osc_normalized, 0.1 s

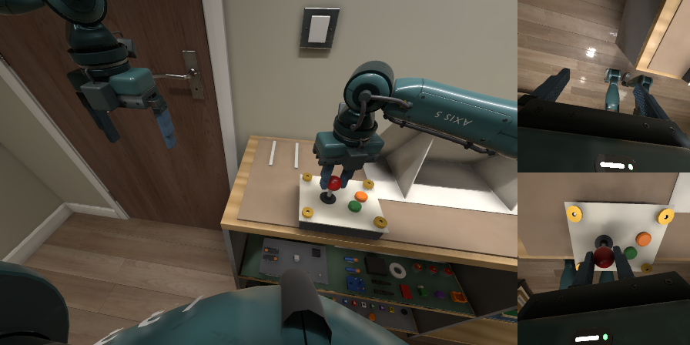R 440 -102 111, 0 0 -100, 25 -97 0, 33. L 394 288 217, 0 0 -100, 0 -100 0, 110. Base. Camera 110 13 436, 71 12 -69, 16 -99 0

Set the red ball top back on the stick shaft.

[0.000, 0.000, -0.007, 0.000, 0.000, 0.000, 0.49, 0.000, 0.000, 0.000, 0.000, 0.000, 0.000, -1.00, 0.000, 0.000, 0.000]
